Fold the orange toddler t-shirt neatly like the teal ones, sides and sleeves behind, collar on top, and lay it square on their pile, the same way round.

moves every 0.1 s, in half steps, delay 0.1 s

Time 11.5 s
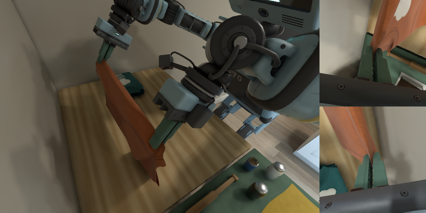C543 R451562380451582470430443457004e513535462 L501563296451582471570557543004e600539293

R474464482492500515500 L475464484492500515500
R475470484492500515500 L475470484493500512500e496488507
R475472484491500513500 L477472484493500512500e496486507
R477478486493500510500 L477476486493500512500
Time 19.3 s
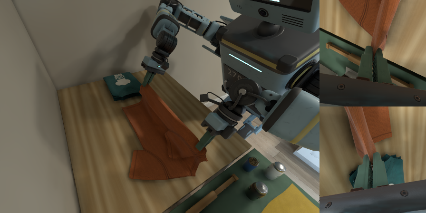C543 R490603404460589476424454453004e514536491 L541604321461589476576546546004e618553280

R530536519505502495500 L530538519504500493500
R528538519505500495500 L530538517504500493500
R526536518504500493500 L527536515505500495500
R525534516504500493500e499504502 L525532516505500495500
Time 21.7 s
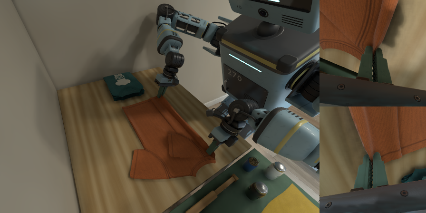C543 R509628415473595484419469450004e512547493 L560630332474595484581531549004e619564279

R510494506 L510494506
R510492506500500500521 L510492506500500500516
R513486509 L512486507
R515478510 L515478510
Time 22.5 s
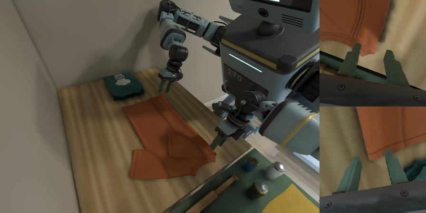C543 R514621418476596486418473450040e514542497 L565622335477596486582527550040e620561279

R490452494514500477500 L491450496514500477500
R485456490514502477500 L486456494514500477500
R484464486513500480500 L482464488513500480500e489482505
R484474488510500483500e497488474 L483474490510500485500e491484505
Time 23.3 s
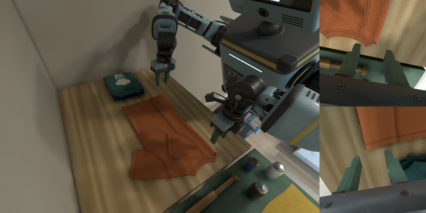C543 R510607416500600500414500448040e514535490 L561608333500600500585500552040e618553280

R498500501 L498500499
R493500496 L481502497
R485502490 L460502492
R476506482 L443504489
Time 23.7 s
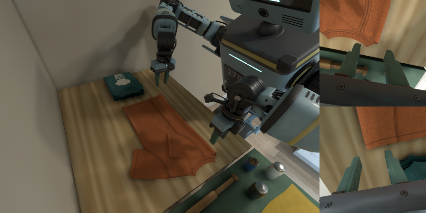C543 R510607415500600500414500448040e514535490 L559608333500600500585500552040e617554281

R471506479 L430504486
R468508476 L420506483
R466510474 L414508482e448498529
R463514473 L412510481
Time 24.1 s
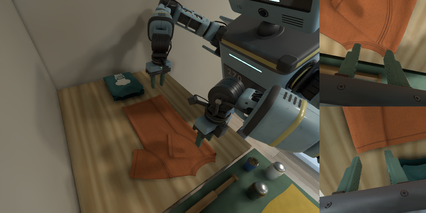C543 R504608411500600500414500448040e513537485 L544609329500600500585500552040e608555285

R461516473 L409512480
R463518473 L411518479
R464518475 L417520479
R466522476 L426522481
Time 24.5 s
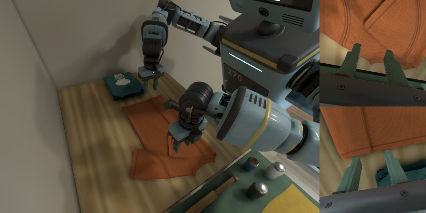C543 R496611405500600500414500448040e511540478 L525612325501600500585499552040e595556293

R469524478 L434522481
R472524483 L445522482e463508537
R475522484 L454524486e472508533
R478522487 L463520487e478512527
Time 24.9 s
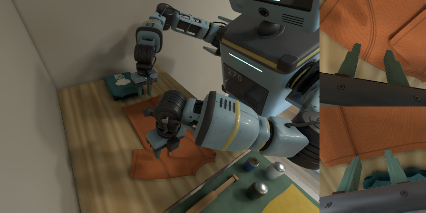C543 R489616400500600500414500448040e510544472 L511617321501600500585499552040e585559302

R483520490e500508484 L472520489501500502500e483514521
R488516493 L479516491e486508518
R490510494 L486512494
R496508499
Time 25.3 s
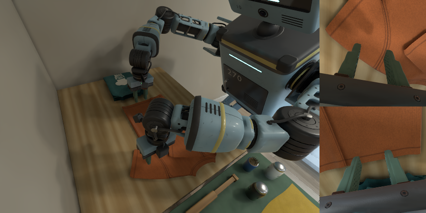C543 R485620398500600500414500448040e509546468 L504621319500600500585500552040e581562307

hold
hold
L500500500
hold
B501500500
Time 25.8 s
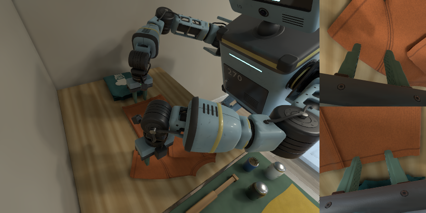C543 R484622398500600500414500448040e509547467 L503622318500600500585500552040e580562308

B503500500
B505500500
B507500500
B508500500
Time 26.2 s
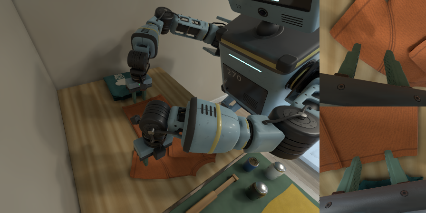C543 R483621397500600500414500448040e508547467 L502622318500600500585500552040e579562308

B509500500
B509500500
B509500500
B509500500
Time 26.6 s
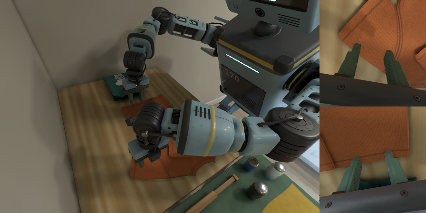C543 R479622396500600500414500448040e505547465 L498622316500600500585500552040e576562306

B509500500
B508500500
B506500500
R500500500 B504500500
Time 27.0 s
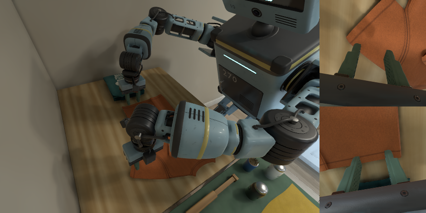C543 R476622394500600500414500448040e501547463 L495622314500600500585500552040e572562304

hold
hold
hold
hold
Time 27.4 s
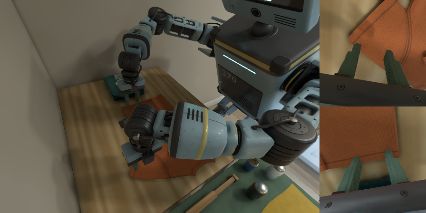C543 R475622394500600500414500448040e500547463 L494622314500600500585500552040e571562304

hold
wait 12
R498500499 L498500499
R490500494 L490502494
R481502491 L480504489
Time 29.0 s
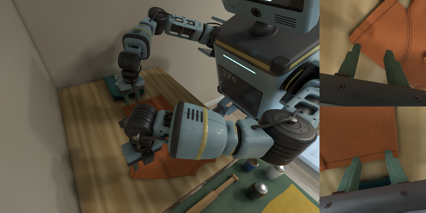C543 R475621393500600500414500448040e500547463 L494622314500600500585500552040e571562304

R472508487 L475510484
R469514486 L473516485
R474518489 L476522488
R483520490 L483524490
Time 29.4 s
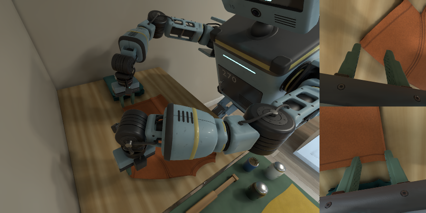C543 R469623391500600500414500448040e500549458 L489624311500600500585500552040e567564311

R490522494 L490522493
R495518497 L495518497
L498512501
R500502500 L500504500
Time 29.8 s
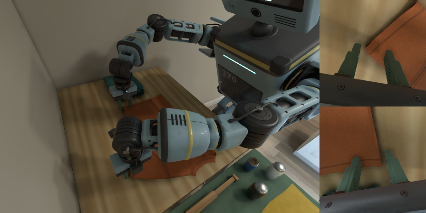C543 R467628390500600500414500448040e500553455 L487629309500600500585500552040e564567317

R500500500
hold
hold
R500502500 L500502500
R500506500 L500504500
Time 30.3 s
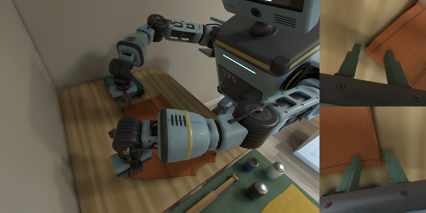C543 R467628390500600500414500448040e500553455 L487629309500600500585500552040e564567317

R500506500 L500508500
R500506500 L500508500
R500506500 L500506500
R500506500 L500506500
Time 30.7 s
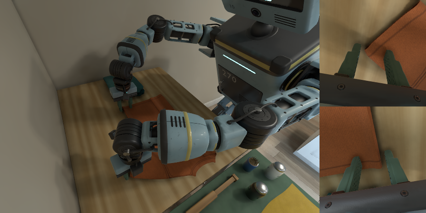C543 R467629390500600500414500448040e500554455 L487630309500600500585500552040e564568317

R500506500 L500506500
R500506500 L500506500
R502506499 L500506500
R502506499 L500508500
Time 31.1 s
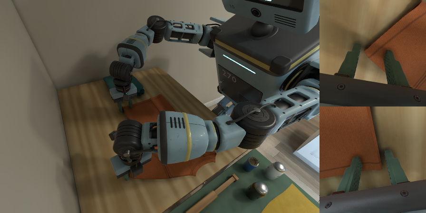C543 R467630390500600500414500448040e500554455 L487632309500600500585500552040e563569317

R500508500 L500508500
R500508500 L500508500
R500508500
hold
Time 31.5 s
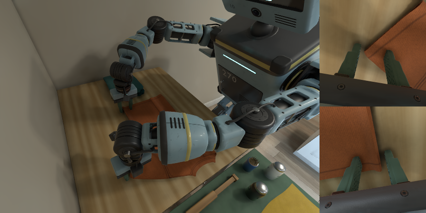C543 R467631390500600500414500448040e500555455 L487632309500600500585500552040e563569318

R500510500
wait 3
R500508500500500500495 L500508500500500500495
R502508501 L502508501
R503508503498500501495 L505508503500500500494
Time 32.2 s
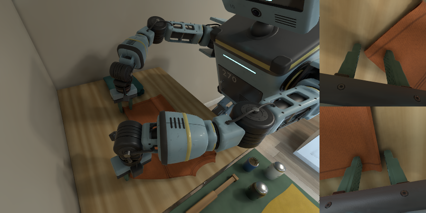C543 R467631390500600501414501448035e500555455 L487632309500600500585500552036e563569318

R505506503 L505508503
R505506503500500500493 L504508501500500500493
R505508505 L505508503
R503508503500500500496 L505508503500500500496
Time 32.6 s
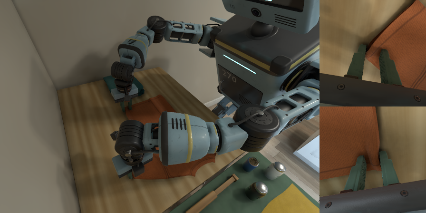C543 R468631390500600500415500448023e500555456 L488632310500600500585500552023e565569315

R504508505 L505508503
R504508505500500500495 L505508503499500498495
R505508505 L505508503
R505508505500500500495 L505508503500500500495
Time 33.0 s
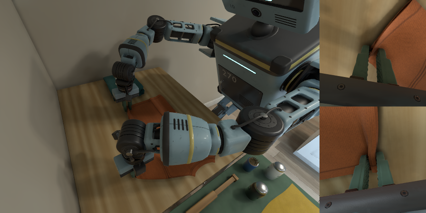C543 R469631391500600500415500448014e500554457 L489632311500600500585500552014e566569313

R506508507 L507508504
R504508505500500500495 L507508502500500500495
R504508505 L505508503
R503508503 L503508503
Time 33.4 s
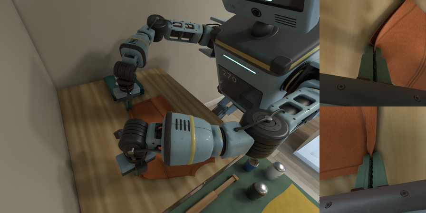C543 R470631392500600499415500448003e500554458 L490632311500600500585500552002e567569311

L502508501
hold
R501506502
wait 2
R501504502 L504498501
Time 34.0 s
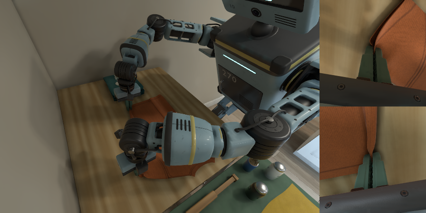C543 R470631392500600499415500448003e500554459 L490632312500600500585500552002e567569310

R501500504 L507486504
R503496503 L507474504
R503492503 L508468506
R503490503 L512464507
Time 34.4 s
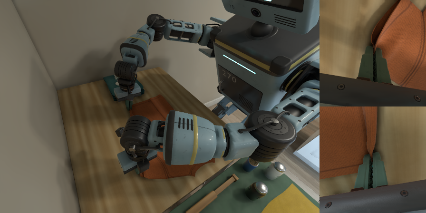C543 R471631392500600500415500448003e500553459 L492629312500600500585500552002e569567308

R505490503 L517464510
R507488504 L522462513
R508488506 L525460516
R508488506 L530460519
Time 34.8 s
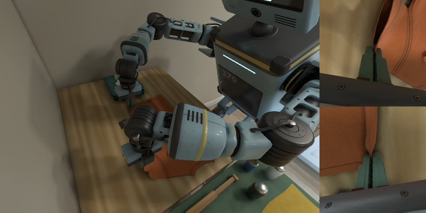C543 R472629393500600500415500448003e500552461 L495621314500600500585500552002e572563303

R510488507502500499500 L535462521e520472474
R512488507 L540464524e524474473
R515490508 L545468527
R515492510 L549472528
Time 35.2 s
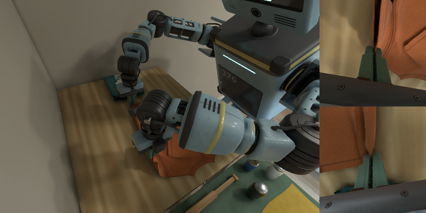C543 R474626394500600500415500448003e500550463 L503613319500600500585500552002e577558297

R515492510 L550474532
R515494510 L555482534
R518496512 L557488534
R520498511 L557496534e524492481
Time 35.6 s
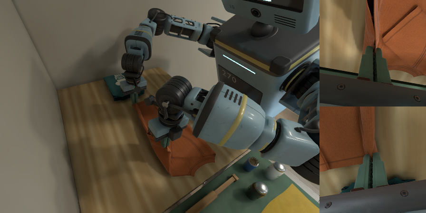C543 R478624397500600500415500448003e500548466 L514607326499600500585501552002e583556291

R518498512 L558502536
R515500510 L555508534
R515504510 L553514533
R515504510 L550520530499500498500
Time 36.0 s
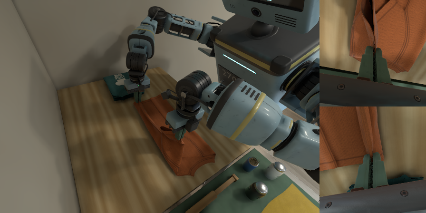C543 R482624399500600500415500448003e500547469 L527608334499600500585500552002e589555287

R515506508 L547526528
R513508509 L542530524e509510493
R510508507 L535532521e509508493
R510508506 L530534519
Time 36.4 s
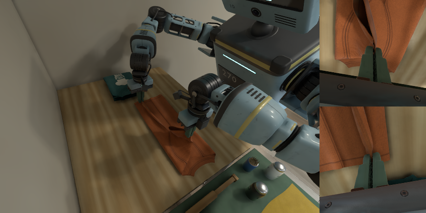C543 R485625401500600500415500448003e500547472 L537613340500600500585500552002e591558285

R507508504 L528536517
R507512504 L523538514
R505510503 L517532510
R505510503 L512532507
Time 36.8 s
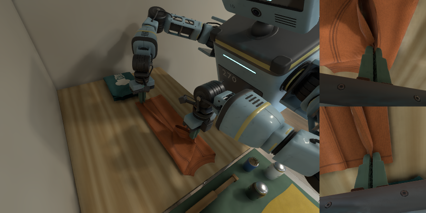C543 R487627402500600500415500448003e500548473 L543621343500600500585500552002e592561284

R505508503 L510530506
R503508503 L508528506
R501508502 L505524505
L502514501
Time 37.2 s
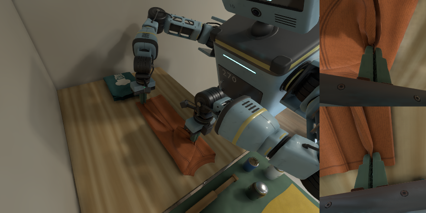C543 R487629402500600500415500448003e500549473 L545627345500600500585500552002e593565284

hold
hold
hold
R502500501500500500510 L502500501500500500510
R505498503500500500517 L505500503500500500518
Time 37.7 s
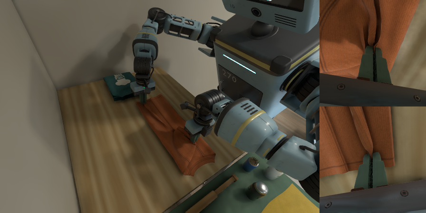C543 R487629403500600500415500448003e500549473 L546629345500600500585500552002e593566284

R508496506 L507498504
R510496506 L510496506
R512494507 L513492509
R517490510e503488512 L515490510
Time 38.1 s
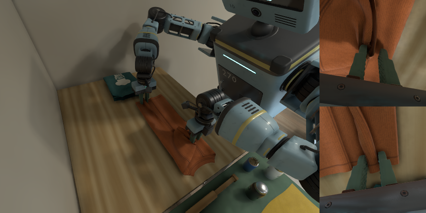C543 R489629404500600500414500448020e500548474 L547629346500600500585500552020e593566284

R518488512e504486513 L518488512
R518486512500500500510e504486515 L520486511500500500510
R518478512 L517478510
R515468508502500499512 L515468508499500498520e499478498
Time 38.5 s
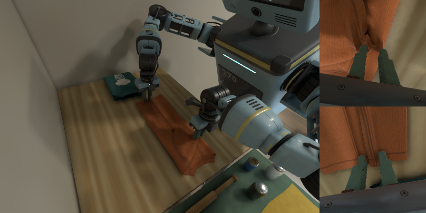C543 R493626406500600500415500448029e501546477 L551626348500600500585500552020e593565284

R507456504 L507458504e498470501
R500450500500500500505 L502452501500500500505e499470502
R495450497 L495450497
R490456494 L490454494
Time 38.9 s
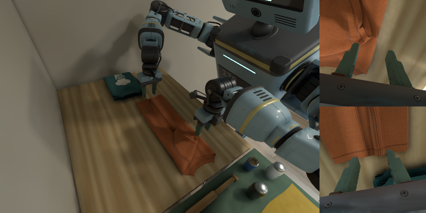C543 R495617407500600501415500448046e502541479 L553617349500600500585500552045e593559283

R485468492 L487468491
R485478490 L485478492
R492490494 L490490494
hold
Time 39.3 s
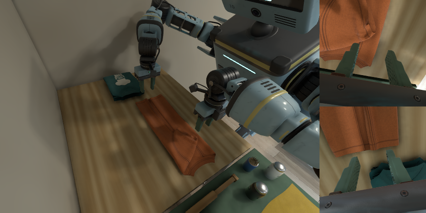C543 R492610405500600501415500448046e503539479 L550609348500600500585500552045e593556283

hold
R500500500 B500500501
B499500510
B497500527
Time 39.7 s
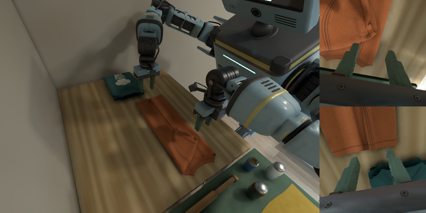C543 R492609405500600501415500448046e503539478 L550609347500600500585500553045e593556283

B495500544
B494500555
B494500559
B495499554
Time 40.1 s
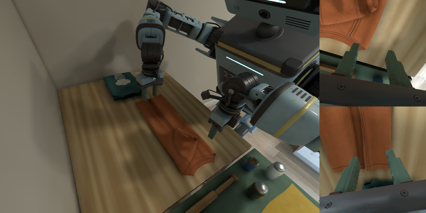C543 R497609387500600501423500436046e498539464 L563609338500600500577500564045e611556281

B496499542
B498500525
hold
hold
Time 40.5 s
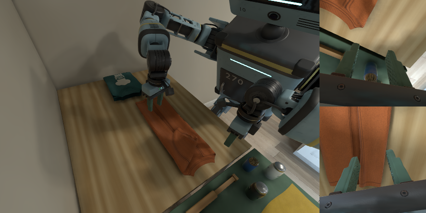C543 R503609374500600501430500428046e495539448 L573609333500600500569500572045e631556281

hold
hold
hold
hold
hold
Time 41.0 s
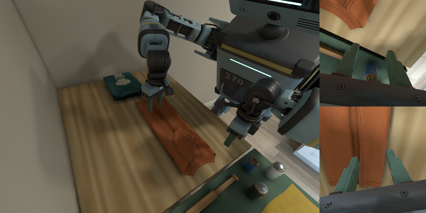C543 R502609374500600501430500429046e495539448 L573609333500600500570500572045e631556281

R504500491500496500505 L498500501500496500505
R509500479500492500500 L498502499500492500500
R510500470500488500500 L497502497501488502500
R511500466500486500500 L497502497501486502500
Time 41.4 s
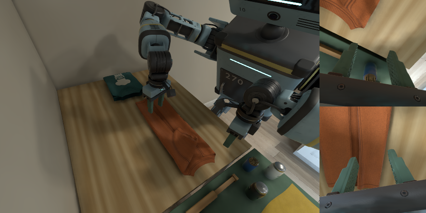C543 R503609371500600501433500426051e495539446 L572609333500600500567500574050e630556281

R514500461500484500500 L496502499500484500500
R517502456500482500500 L496504499500482500500
R520504451500478500500 L495504497502480501500
R521502448500476500500 L495504497502478501500
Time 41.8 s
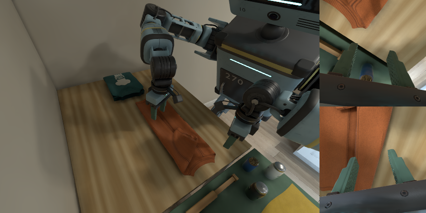C543 R506610363500600501442501419051e496540437 L572610332500600500558500581050e630556281

R522502446500476500500 L493506498501474502500
R522504444500474500500e521504440 L493506498501472502500
R523506442500472500500e524502444 L493506498501472502500
R525506441500470500500 L493508496501472502500
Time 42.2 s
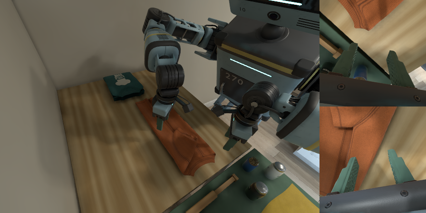C543 R511610350500600501461501408051e500541425 L570611332498600501539500592050e631557281

R528508442502470499500 L493510496501470502500
R526506445500470500500 L493508496501470502500
R527508447500470500500 L493508498502470501500
R527510449500470500500 L493510498503468503500e504500499
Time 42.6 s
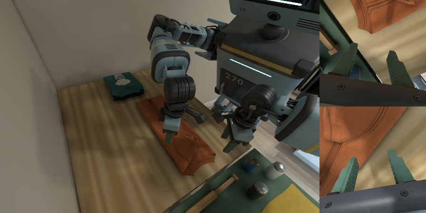C543 R517612337499600502483502401051e506544412 L568613331496600501517500599050e631558281

R528512451499468498500 L493512498501468504500
R526512453500468500500 L495512497501470502500
R526512458500470500500 L493512498502470501500
R527514461500472500500 L493512498501470502500
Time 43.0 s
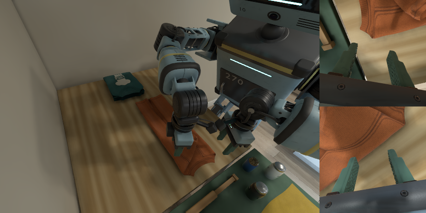C543 R523614327499600503507503400051e513548401 L567616330494600501493498600050e631559281

R523514464500472500500 L495510497501472502500
R522514467500472500500 L495510497501474502500
R521512471500474500500 L495512497501476502500
R520512474500476500500 L496512499501476502500
